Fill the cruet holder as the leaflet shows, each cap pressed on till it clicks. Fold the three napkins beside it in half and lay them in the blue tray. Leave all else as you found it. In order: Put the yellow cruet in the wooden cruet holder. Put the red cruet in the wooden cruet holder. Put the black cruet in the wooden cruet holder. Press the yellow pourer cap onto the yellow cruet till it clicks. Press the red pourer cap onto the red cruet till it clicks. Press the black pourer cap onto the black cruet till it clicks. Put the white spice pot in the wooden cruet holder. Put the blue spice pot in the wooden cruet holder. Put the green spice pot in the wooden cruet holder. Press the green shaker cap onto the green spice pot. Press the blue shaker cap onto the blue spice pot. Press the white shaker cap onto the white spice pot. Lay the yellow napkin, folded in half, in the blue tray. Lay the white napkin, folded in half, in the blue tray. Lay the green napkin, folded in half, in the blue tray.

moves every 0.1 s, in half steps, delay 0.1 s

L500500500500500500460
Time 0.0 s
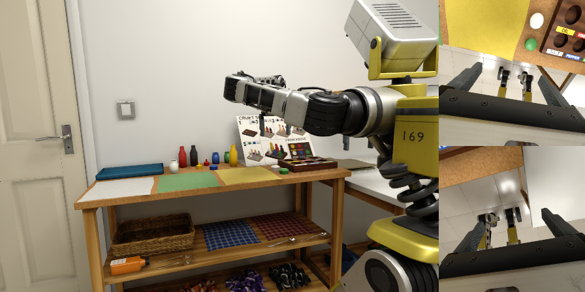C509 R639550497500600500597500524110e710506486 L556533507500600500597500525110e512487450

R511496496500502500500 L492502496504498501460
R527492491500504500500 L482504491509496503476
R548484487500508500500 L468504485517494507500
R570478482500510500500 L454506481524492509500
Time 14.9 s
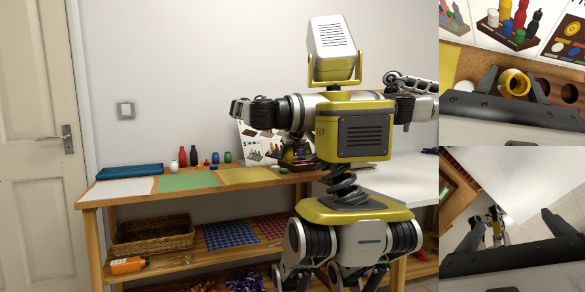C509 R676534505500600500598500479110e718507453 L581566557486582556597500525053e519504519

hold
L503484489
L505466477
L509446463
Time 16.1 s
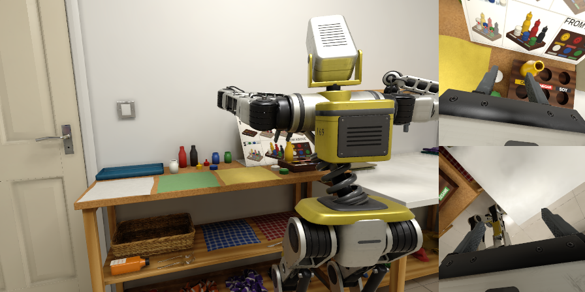C509 R676534505500600500598500479110e718507453 L568544541487582555597499523053e506492514

L409496498
L410496500
L410498501501498502500
L409500504
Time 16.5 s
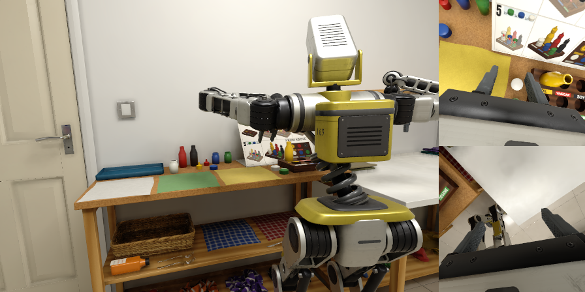C509 R676534505500600500598500479110e718507453 L549543541487582555597499524053e486494503

L410500508500496500500
L409500512500494500500
L410502514
L411502516500496500500
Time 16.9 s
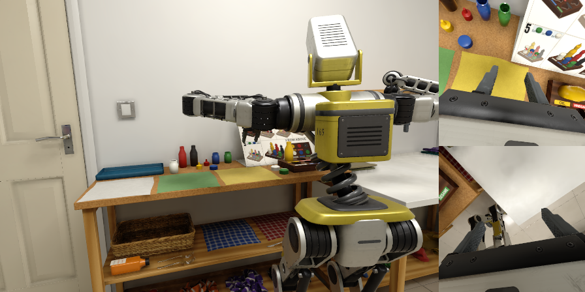C509 R676534505500600500598500479110e718507453 L529543542485582555596500526053e472498487

L411502516500494500500
L411500516
L411500516501496502500
L411500516500494500500
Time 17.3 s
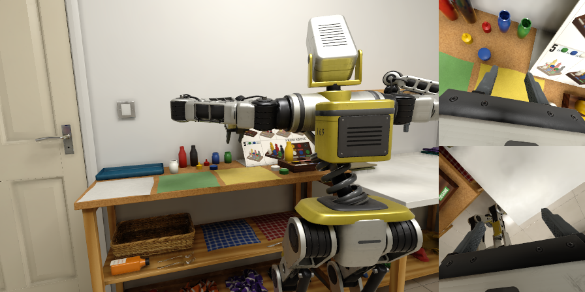C509 R676534505500600500598500479110e718507453 L507544546483582555596500529053e462503469

L411502516500494500500
L411502516500496500500
L411502516500496500500
L411502516500494500500
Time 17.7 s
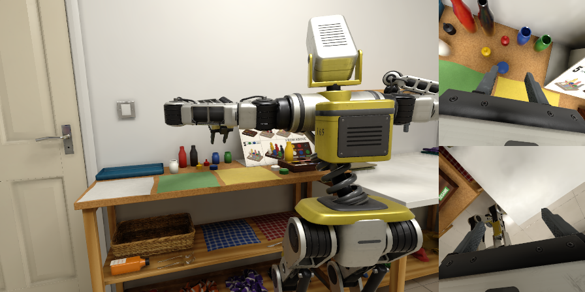C509 R676534505500600500598500479110e718507453 L491544549482582554595500532053e460505461

L411502516
L411500516501496502500
L411502516501494502500
L411504518500494500500
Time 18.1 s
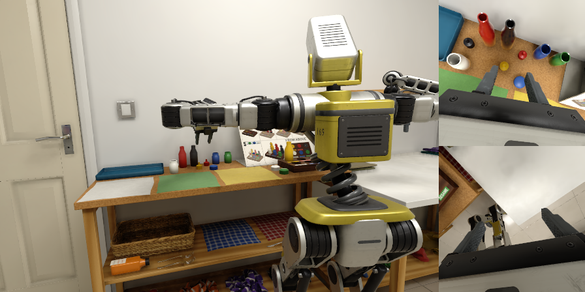C509 R676534505500600500598500479110e718507453 L469544552479582553593500536053e459507455

L414508521500494500500
L420518532
Re500502500 L431528539e505492528
L446536542
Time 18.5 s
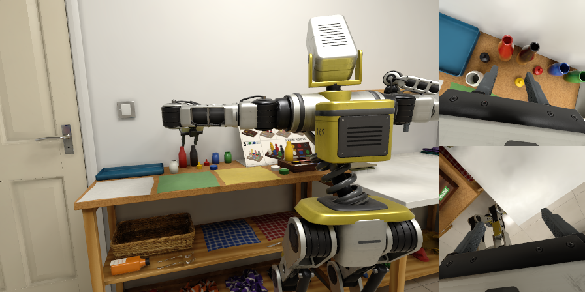C509 R676534505500600500598500479110e718507453 L452548559478583552592500538053e459507458

L463534541
L481530531
L490520522
L497510511
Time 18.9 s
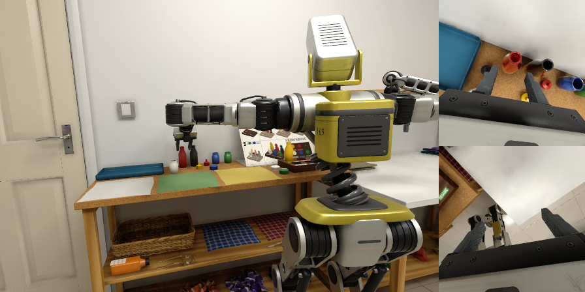C509 R676534505500600500598500479110e718507454 L446554565478582552592500538053e460506464

hold
L500500500
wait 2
L499506504
L496512508
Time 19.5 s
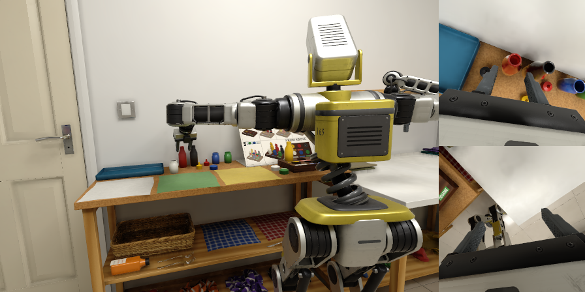C509 R676534505500600500598500479110e718507454 L446555566478582553592500539053e461506465

L495520512500498500500
L495524516
L493526519
L491526518
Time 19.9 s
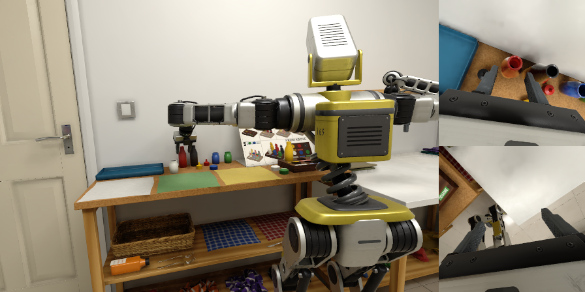C509 R676534505500600500598500479110e718507454 L445559568478582552592500539053e461507468

L492524515
L495520512
L497514509
L498510507
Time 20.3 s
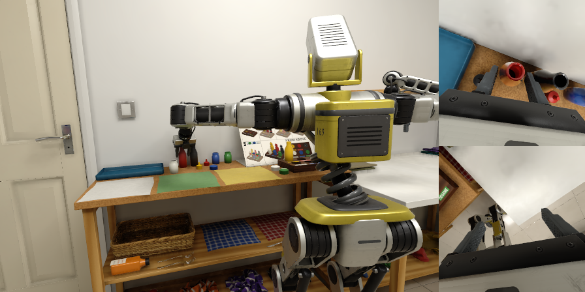C509 R676534505500600500598500479110e718507454 L443564572478582552592500539053e463508472

hold
hold
hold
L497500499502500499494
